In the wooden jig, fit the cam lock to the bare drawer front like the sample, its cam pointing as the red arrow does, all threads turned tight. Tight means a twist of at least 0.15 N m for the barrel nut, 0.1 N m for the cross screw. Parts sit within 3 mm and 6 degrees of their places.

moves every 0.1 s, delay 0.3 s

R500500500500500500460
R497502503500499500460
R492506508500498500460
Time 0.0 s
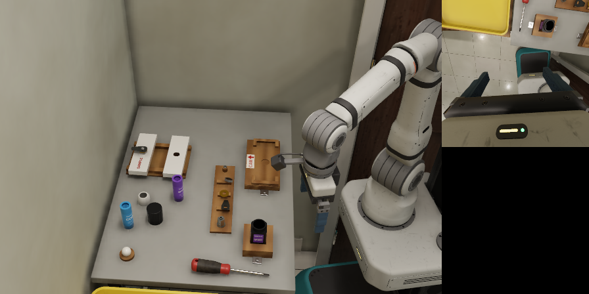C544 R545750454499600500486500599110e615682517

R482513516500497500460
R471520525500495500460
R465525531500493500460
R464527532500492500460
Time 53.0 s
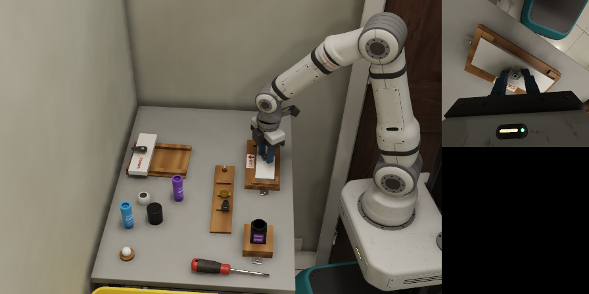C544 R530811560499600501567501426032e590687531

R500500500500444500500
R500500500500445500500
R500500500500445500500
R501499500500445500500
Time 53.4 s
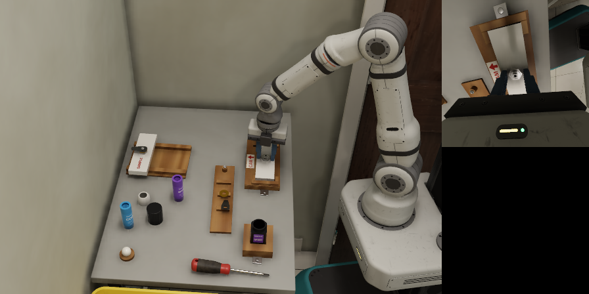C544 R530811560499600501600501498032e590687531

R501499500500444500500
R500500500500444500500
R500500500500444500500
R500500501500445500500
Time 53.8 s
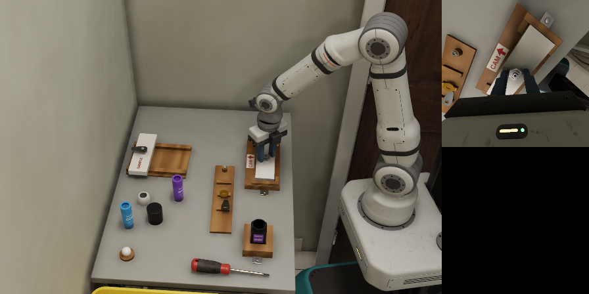C544 R530811560499600501571500570032e590687531

R500500500500445500500
R500500500501444500500
R500500500501444500500
R500500500500445500500
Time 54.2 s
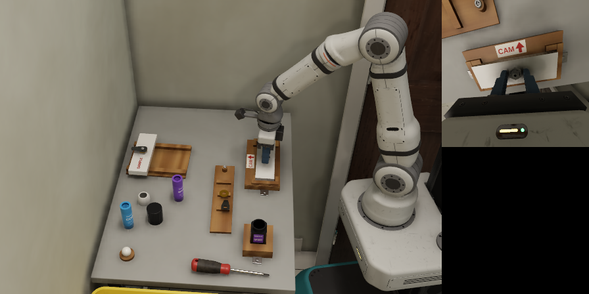C544 R530811560499600500499500600032e590687531

R500500500500445500500
R500500500500444500500
R500499500500444500500
R500500500500445500500
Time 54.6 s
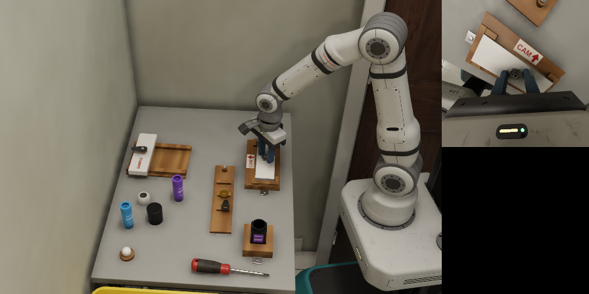C544 R530811560499600500427499568032e590687531

R500500500500445500500
R500500500500448500500
R500499500500467500500
R500500500500487500500
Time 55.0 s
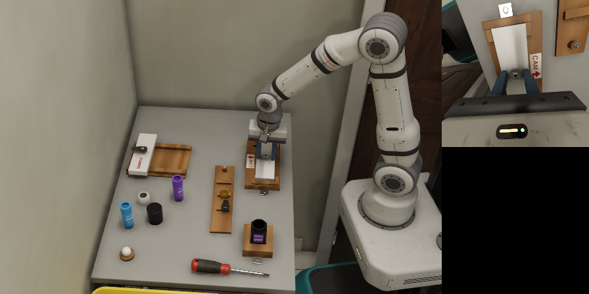C544 R530811560499600500400499495032e590687531

hold
R500500500500500500468
hold
hold
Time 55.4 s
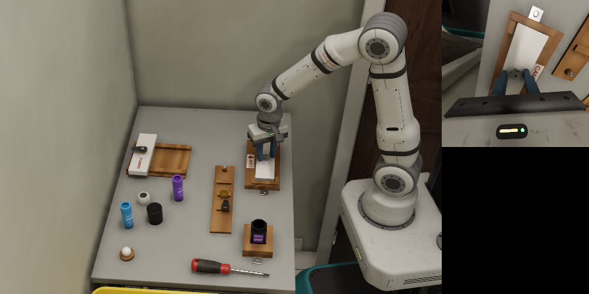C544 R530811560500600500406500465032e590687531

hold
hold
hold
R500500500500504500500
R500500500500523500500
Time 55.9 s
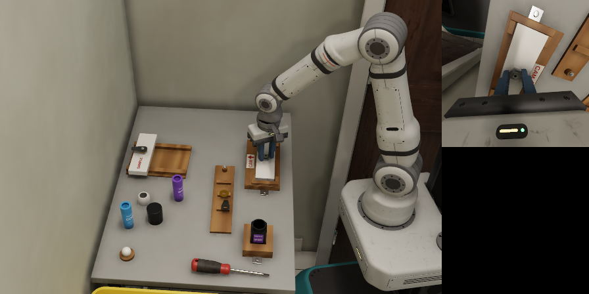C544 R530811560500600500406500465023e590687531

R500500500500544500500
R500500500500555500500
R500500500500556500500
R500500500500557500500
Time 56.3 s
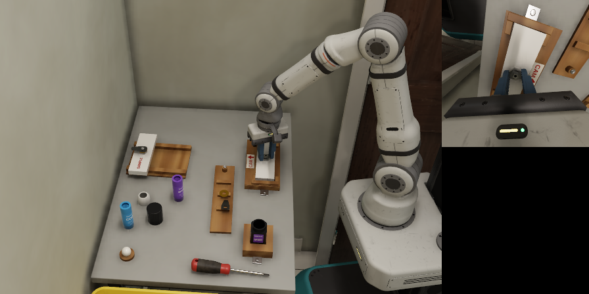C544 R530811560499600500401499487023e590687531

R500500500500557500500
R500500500500557500500
R500500500500557500500
R500500500500557500500
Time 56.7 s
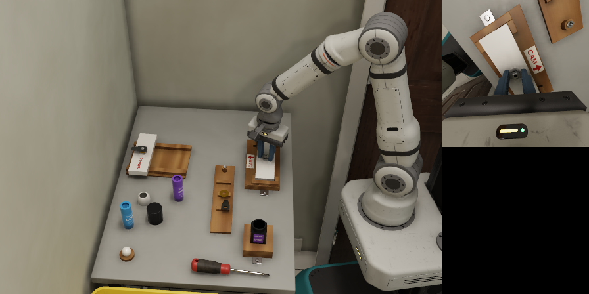C544 R530811560499600500423499563023e590687531

R500500500500557500500
R500500500500557500500
R500500500500557500500
R500500500500557500500
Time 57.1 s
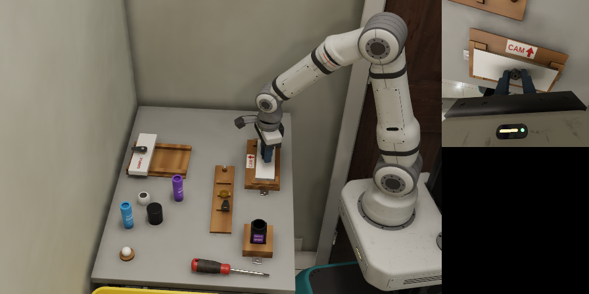C544 R530811560499600501494499600023e590687531

R500500500500557500500
R500500500500557500500
R500500500500557500500
R500500500500557501500
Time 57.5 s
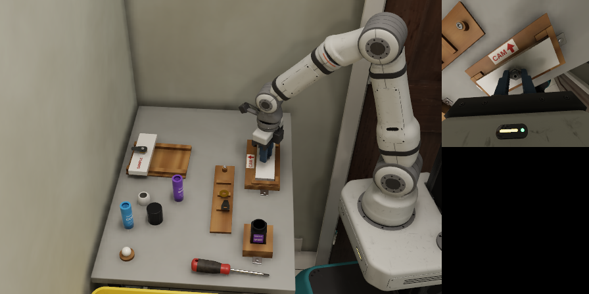C544 R530811560499600501569500572023e590687531

R500500500500557501500
R500500500500557500500
R500500500499553500500
R500500500500534500500
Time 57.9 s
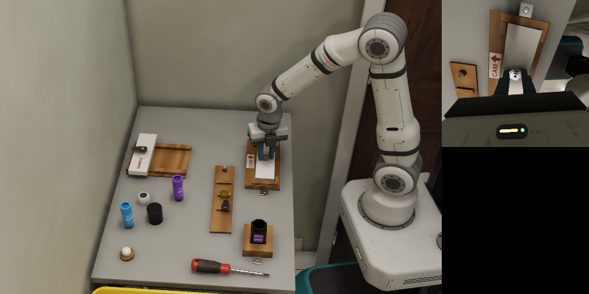C544 R530811560499600501600501498023e590687531

hold
R500500500500502500500
hold
hold
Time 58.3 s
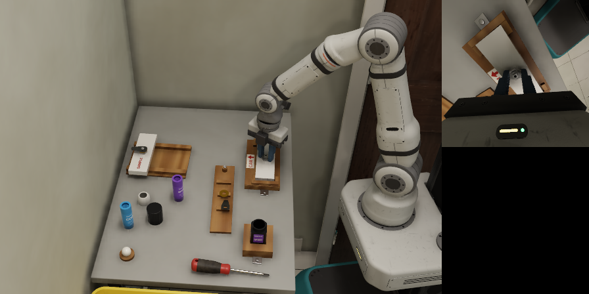C544 R530811560500600501581501441023e590687531

R500499500
R500499500500498500500
R500499500500487500500
R500500500500477500500
R500502500500482500500
R500505500
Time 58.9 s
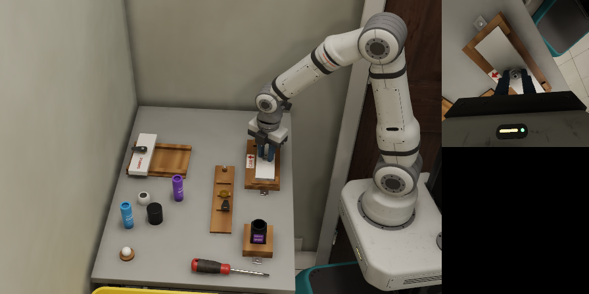C544 R530811560500600501582501443023e590687531

hold
R500505500500502500500
R500505500500512500500
R500505500500523500500
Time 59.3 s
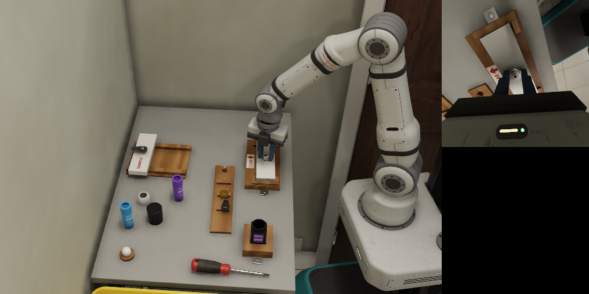C544 R530811560499600501592501461023e590687531

R500505500500529500500
R500505500500532500500
R500505500500538500500
R500505500500542500500
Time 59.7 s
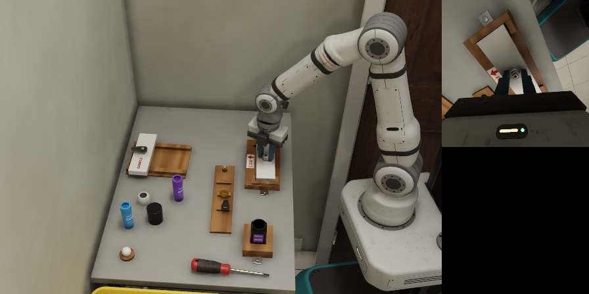C544 R530811560499600501582501443023e590687531

R500505500500539500500
R500505500500531500500
R500505500500519500500
R500504500500509500500
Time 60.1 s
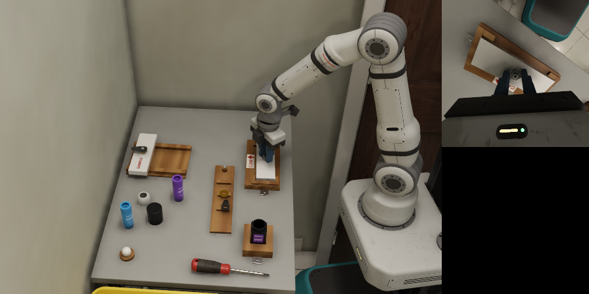C544 R530812560500600501542501409023e590687531

hold
hold
R501501500
R501499500500502500510
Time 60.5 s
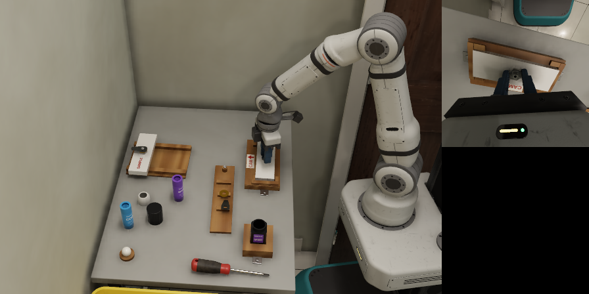C544 R530812560499600501523501403024e589687531

R501498500500502500508
hold
hold
hold
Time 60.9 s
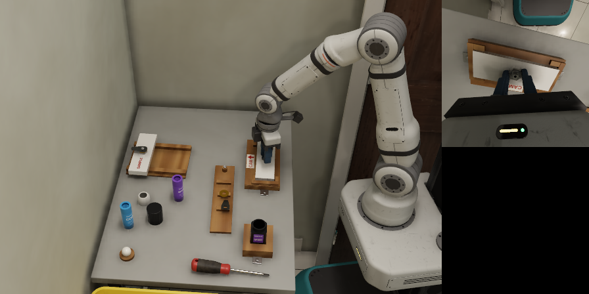C544 R530812560499600501521501402034e590687531

hold
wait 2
R500493500
R498485499500499500500
R492479492500492500500
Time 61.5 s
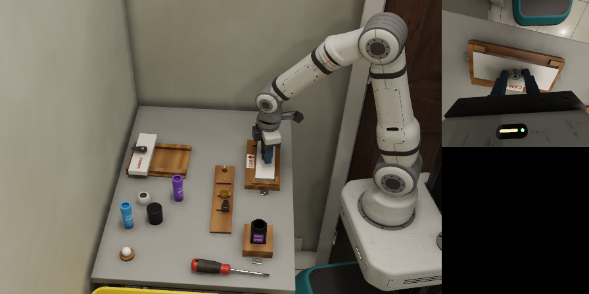C544 R530811560499600501521501402032e590687531

R485480484500484500500
R476486475500478500500
R468493469499475500500
R465499465499473500500
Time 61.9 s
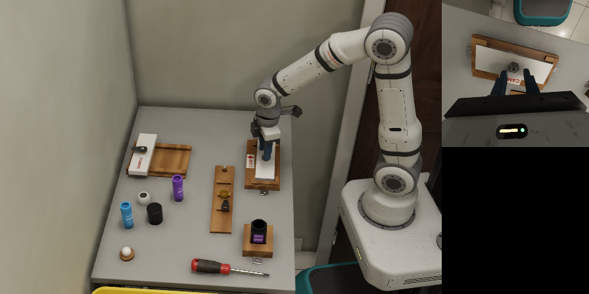C544 R527804557499600501532501405032e593685528

R464502464500473500500
R465504465500473500500
R466508466499473500500
R470514470499475500500
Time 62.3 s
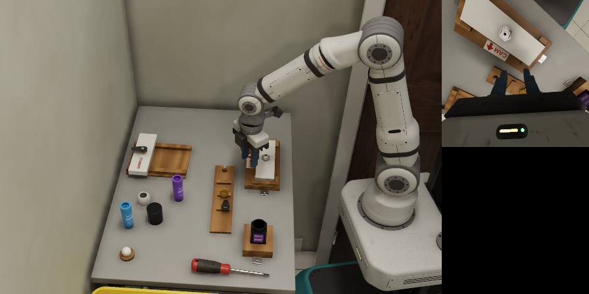C544 R513803543500600501565501424032e586687525

R476518475500479500500
R485517485500485500500
R493513493499490500500
R498507498
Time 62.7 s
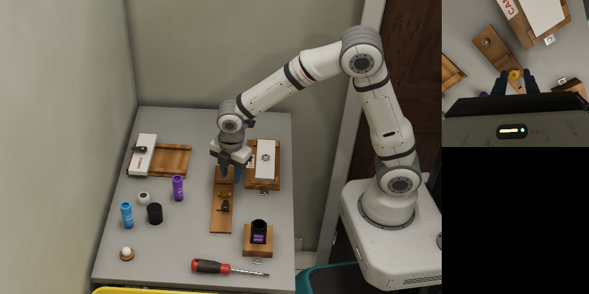C544 R500808530500600501587500451032e574692523

R499502500500499501500
hold
hold
R500503500
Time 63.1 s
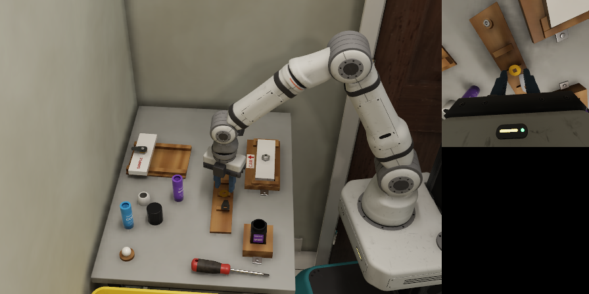C544 R498812529500600501591500459032e570694522

R499507499
R499510499
R499511499
R500510500
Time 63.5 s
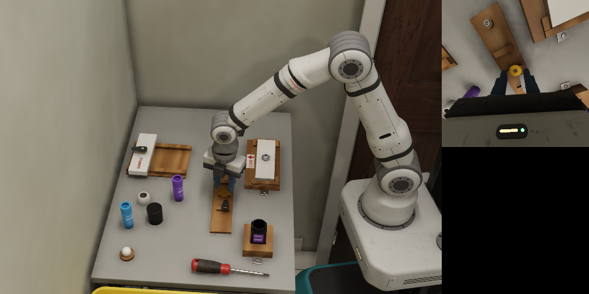C544 R497813529500600501591501459032e569694522

R500507500
hold
R500501500
R500501500500500500468
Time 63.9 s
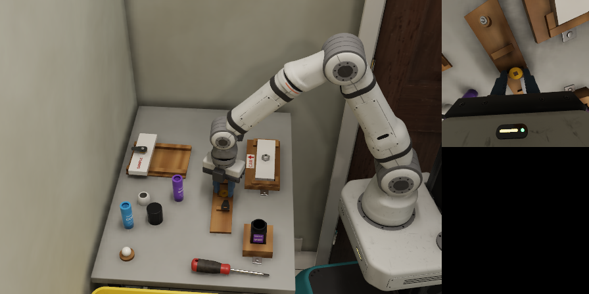C544 R497817528500600501591501459032e567695522

hold
hold
hold
hold
hold
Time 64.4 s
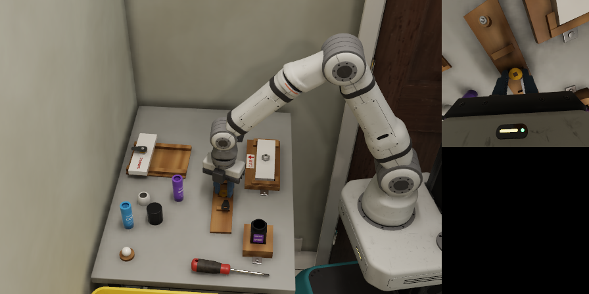C544 R497817528499600501591501459026e567695522

R501495500
R502488501
R505479505
R511473512
R522473521
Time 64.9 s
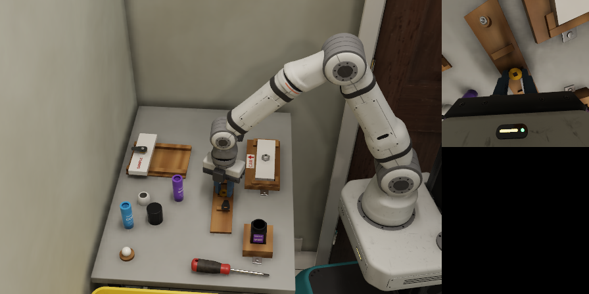C544 R497815528500600501591501459026e568695522

R530478530
R535485535
R536492536500499499500
R537497537
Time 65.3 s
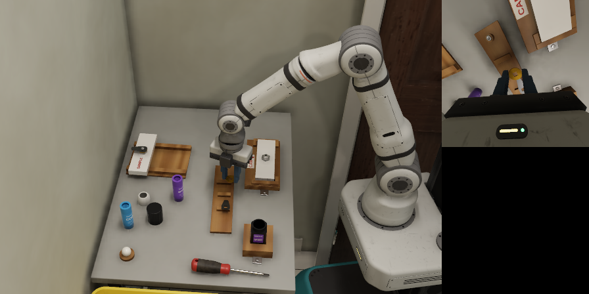C544 R506804537499600500591501459026e580689524

R536501537
R533507533
R528512528
R518513518
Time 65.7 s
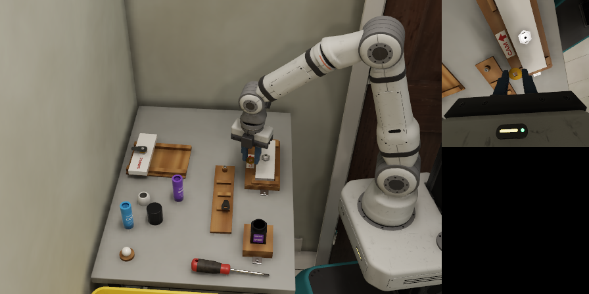C544 R521803552500600500592500460026e591686527

R509511509
R503507503
hold
hold
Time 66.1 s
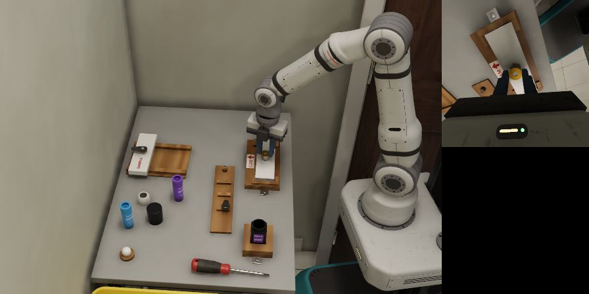C544 R530807560500600500592500460026e592686530

hold
R500500500500499501500
R500501500500498501500
R500502500500498500500
R500503500
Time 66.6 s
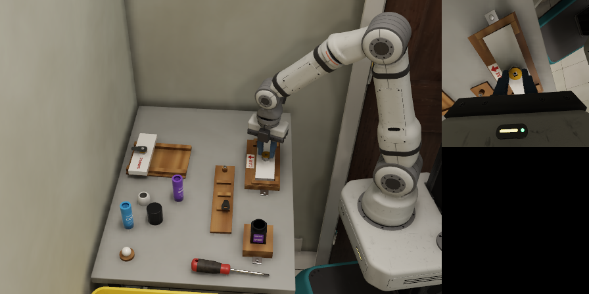C544 R530808560500600501592500460026e592686530

R500503500
R500503500
hold
R500501500
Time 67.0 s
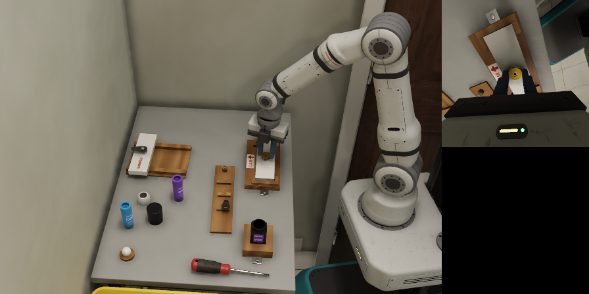C544 R530809560500600501593500462026e591686530

hold
hold
R500500500500500500510
R500500500500500500508
hold
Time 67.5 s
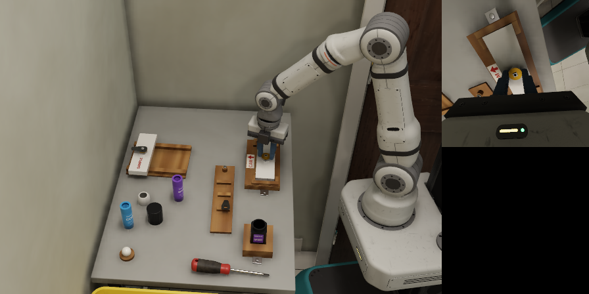C544 R530810560500600501593500462026e591686531

hold
hold
hold
hold
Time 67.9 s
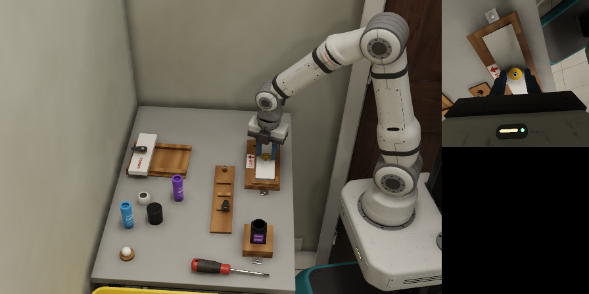C544 R530810560500600501593500462034e591686531

hold
R500495500
R499490499
R494484491498498501500
R488482482497495501500
R480486471495494501500
R474493463494493502495
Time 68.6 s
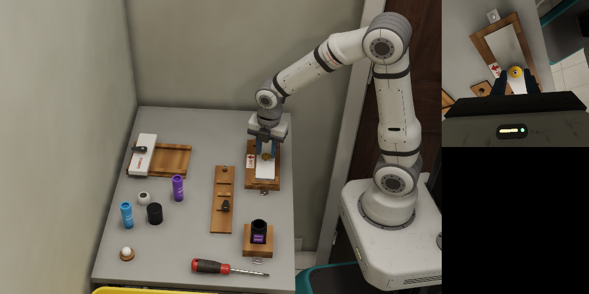C544 R529806559499600500593501463034e593686529

R471498459494493502500
R471499458494493502500
R472500458493492501500
R472502458493492501500
